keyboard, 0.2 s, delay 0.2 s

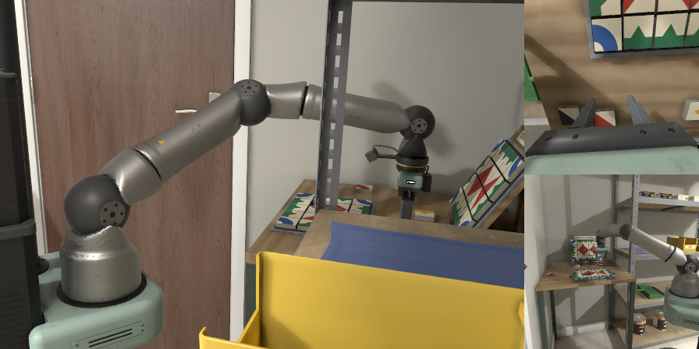R 334 394 1072, 0 100 0, 25 1 97, 56. Base. Camera 443, 1 27 96, 100 -3 0

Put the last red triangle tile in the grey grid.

> d12 f3 s7
